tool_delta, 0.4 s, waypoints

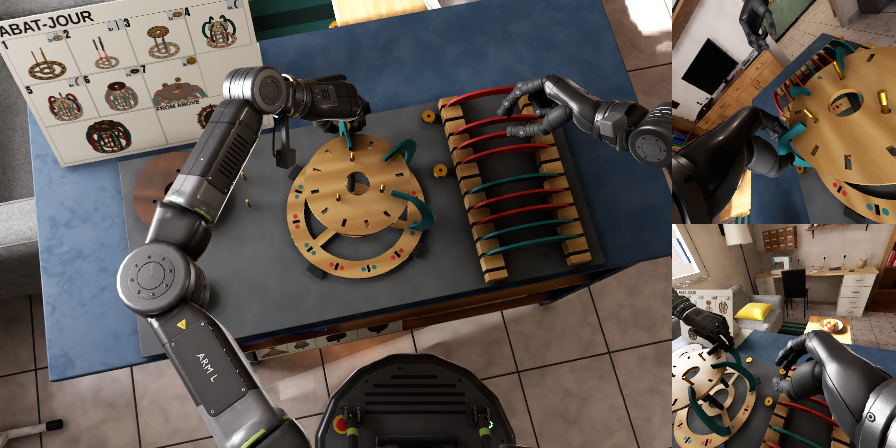R 269 927 426, -69 71 -10, -24 -10 97, 16, tips 15 31 124, 24 62 125, 6 62 125, -10 41 66, -21 39 59. L 4 1008 452, 11 99 9, -97 13 -22, 16, tips 15 -32 124, 23 -63 125, 5 -64 125, -10 -40 58, -22 -40 52. Base. Camera 1165, -1 96 27, 100 1 0

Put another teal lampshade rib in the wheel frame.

R487492505500484500493t500505499i499499499m500498499r500500499l500500500 L500496474500500500502t500502500i500499500m501500500r500500506l501501505 B500500500
